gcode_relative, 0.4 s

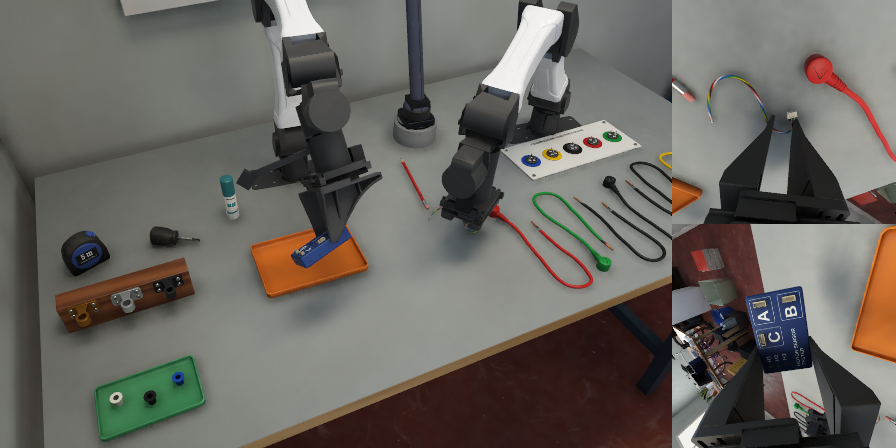R 432 -319 166, 58 14 -80, -78 -19 -60, 54. L 329 -3 22, 4 -4 -100, 74 67 1, 22. Camera 1023 -448 751, -71 17 -68, 26 97 -2

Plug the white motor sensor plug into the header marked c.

T1 G91 G1 X0.0 Y0.0 Z0.0 A0.0 B0.0 C0.0 S44.3
T2 G91 G1 X-1.9 Y2.1 Z19.5 A-1.7 B-1.5 C0.0 S30.0
